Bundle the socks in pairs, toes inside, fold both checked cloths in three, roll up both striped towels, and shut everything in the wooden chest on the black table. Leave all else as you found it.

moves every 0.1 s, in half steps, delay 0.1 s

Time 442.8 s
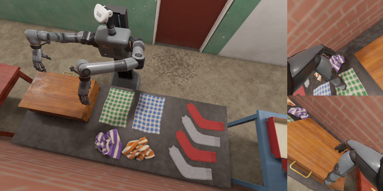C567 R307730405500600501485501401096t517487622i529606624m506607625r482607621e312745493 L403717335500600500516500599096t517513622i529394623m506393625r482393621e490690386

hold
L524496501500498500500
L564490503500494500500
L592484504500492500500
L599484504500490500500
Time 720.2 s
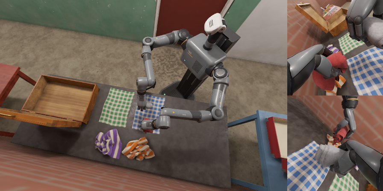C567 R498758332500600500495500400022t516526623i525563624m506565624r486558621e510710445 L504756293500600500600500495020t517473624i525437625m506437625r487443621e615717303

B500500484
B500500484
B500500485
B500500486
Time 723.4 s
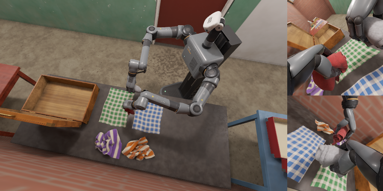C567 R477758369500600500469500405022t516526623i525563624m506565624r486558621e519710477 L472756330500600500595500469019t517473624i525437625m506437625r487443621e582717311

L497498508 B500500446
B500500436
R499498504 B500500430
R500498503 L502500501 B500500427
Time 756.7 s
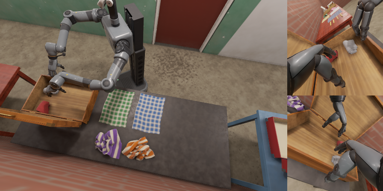C567 R318761403500600500472500404092t517493623i529601625m506601625r483601621e339712516 L326761357501600500600499507091t516507623i528400625m506399624r483399621e441719354

B498500552
L501500498 B498500559
R498502499 B497500565
R501500498500498500500 L501500498 B496500570
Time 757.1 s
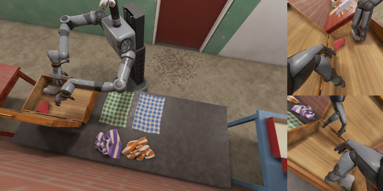C567 R335761381500600500489500401092t517493623i529601625m506601625r483601621e336712495 L351761337500600500597500524091t516507623i528400625m506399624r483399621e464719354

B496500576
B497500579
L502500501500498500500 B497500581
B496500582
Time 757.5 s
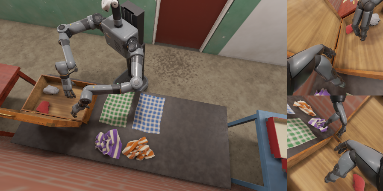C567 R363760357500600500513500401092t517493623i529601625m506601625r483601621e338712468 L389761317500600500589500546091t516507623i528400625m506399624r483399621e495719360

B496500581
B496500578
B496500574
B497500568
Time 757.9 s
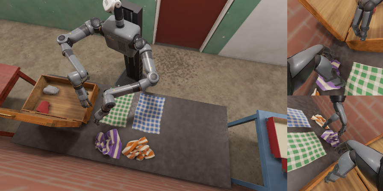C567 R396760339500600500536500407092t517493623i529601625m506601625r483601621e345712442 L430761307500600500576500566091t516507623i528400625m506399624r483399621e523719373

B498500562
B498500554
L497500500 B497500545
R499500502 B498500535
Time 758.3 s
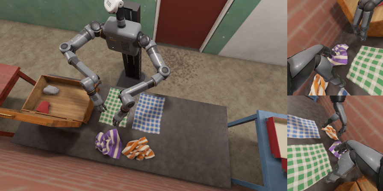C567 R422760331500600500551500414092t517493623i529601625m506601625r483601621e355712424 L460761305500600500564500577091t516507623i528400625m506399624r483399621e541719386

B499500525
R494500501 L496498499 B499500515
R493502499500502500500 L494500498500502500500
R496500502
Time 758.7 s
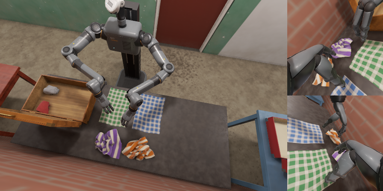C567 R429761330500600500555500416092t517493623i529601625m506601625r483601621e358712419 L469761306500600500560500580091t516507623i528400625m506399624r483399621e546719391

hold
hold
hold
R494514495500506500500t500502501m500499500 L497514500500498500500t500499500m500502500
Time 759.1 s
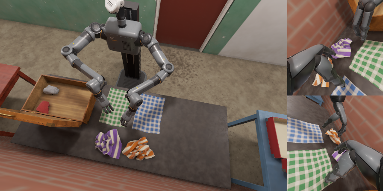C567 R429760330500600500554500416092t517493623i529601625m506601625r483601621e358712419 L469761306500600500560500580091t516507623i528400625m506399624r483399621e546719390

R487528490500512500500t500508500i499494500m500493500r501494500 L493526499500496500500t500493500i499506500m500507500r501506500
R484534488500514500500t500513500i499489500m500488500r501489500 L490532500500494500500t500487500i499511500m500513500r501511500
R484534488498514499500i499490499m500488500r501489500 L490532500499494502500t500488500i499510499m500513500r501511500
R486534489498514499500t500509499i499491499m500488500r501489500 L492534501499494502500t500489500i499510499m500512500r501511500
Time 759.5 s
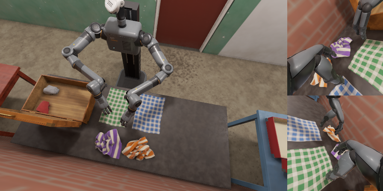C567 R426767328500600500546500411070t517504624i528591625m506591625r483592621e358715420 L467767306499600500557500582069t516496624i528410625m506411624r483408621e545722390

R486534489500514500500t500511500i499489500m500488500r501489500 L492532501498494499500t500488500i499511500m500512500r501511500
R484534488499514502500t500514500i499487500m500488500r501489500 L493532499498494499500t500487500i499513500m500512500r501511500
R484534488497514500500t500512500i499487500m500488500r501489500 L491532498499494502500t500489500i499512500m500512500r501512500
R486534489498512499500t500499500i500499500m500499500r501493500 L490532500499494502500t500492500i499506500m500505500r501511500
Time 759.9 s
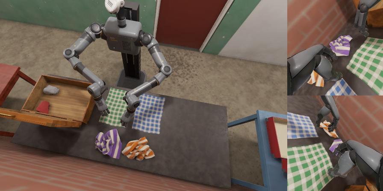C567 R423774325500600499537499407043t517518624i526577625m506576625r485579621e358719420 L465774305499600499553501585041t516482624i526424625m506425624r485421621e543726390

R486534489500514500500t500509498i500495499m500497499r501493500 L492532501t500498500i500505500m500504500r500505500
R486532489500514500500t500499500i500498500m500498500r500498500 L492532501500496500500t500498500i500503500r500504500
R484534488498514499500t500503500i500495500m500495500r500497500 L492532501500494500500t501495499i500505500m500503500
R484532488497514500500t500502500i500499500m500499500 L493530499497492500500t500499500i500501500m500501500
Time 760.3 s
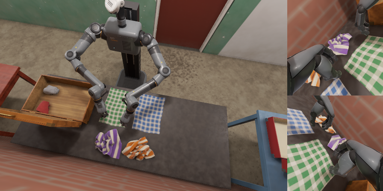C567 R420782323500600499527499404037t517520623i526573624m506573624r485573621e360723420 L463781305499600499550501586033t517478624i526429625m506429624r485428621e541730390

R484534488499514502500t501519496i499490498m500496499 L490532500497494500500t501494499i500504500m500502500
R486532489500514500500t500501500i500499500m500499500 L492532501500496500500t500501500i500499500m500499500
R484534488498514499500t500503500i500497500m500498500e508514499 L492532501500494500500
R486534489498514499500t499492502i500504501m500500501 L490532500499494502500
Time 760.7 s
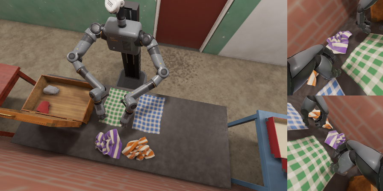C567 R416789320500600498517498401027t517527622i526569624m506571624r485572621e362727419 L461788305499600498546502589030t517476623i526430625m506429624r485429621e539734391

R486534489500514500500 L490530500497494500500
R484534488500514500500 L492532501497494500500
R484532488497514500500 L492532501500494500500
R485532490497514500500 L492532501500496500500
